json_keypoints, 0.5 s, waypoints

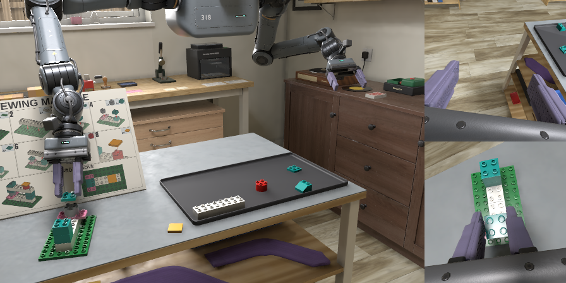R 492 -606 94, 59 -16 -79, -26 -96 0, 31. L 295 395 202, 82 -27 -51, -34 -94 -5, 94. Base. Camera 1356 -631 471, -86 39 -32, 42 91 -3
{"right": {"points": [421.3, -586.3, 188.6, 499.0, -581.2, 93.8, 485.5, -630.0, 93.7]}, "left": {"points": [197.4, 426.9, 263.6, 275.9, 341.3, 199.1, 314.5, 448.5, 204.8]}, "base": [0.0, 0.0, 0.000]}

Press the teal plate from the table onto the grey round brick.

{"right": {"points": [421.3, -586.5, 174.6, 494.9, -595.9, 79.8, 489.6, -615.3, 79.7]}, "left": {"points": [197.4, 427.1, 263.7, 275.9, 341.6, 199.1, 314.5, 448.7, 204.9]}, "base": [0.0, 0.2, 0.000]}
